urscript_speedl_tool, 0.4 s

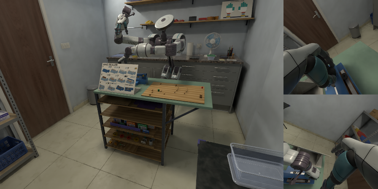R -211 25 1713, 0 100 0, -61 1 -79, 119, tips 21 -14 152, 30 130 154, 6 130 155. L -239 419 1680, -1 100 0, 93 1 -38, 27, tips 22 -33 153, 33 -80 154, 9 -81 155. Base. Camera 1395, -2 41 91, 100 4 0

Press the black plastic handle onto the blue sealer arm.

speedl(in_tool([0.000, 0.000, 0.000, 0.00, 0.00, 0.00]), a=5) # right
rq_move(0) # right
set_thumb([0.000, 0.000, 0.000]) # right
set_index([0.000, 0.000, 0.000]) # right
set_middle([0.000, 0.000, 0.000]) # right
speedl(in_tool([0.000, 0.000, 0.012, 0.00, 0.00, 0.00]), a=5) # left
rq_move(229) # left
set_thumb([0.000, 0.013, 0.003]) # left
set_index([0.000, -0.004, 0.002]) # left
set_middle([0.001, -0.007, 0.003]) # left
set_base([0.000, 0.000, 0.000])
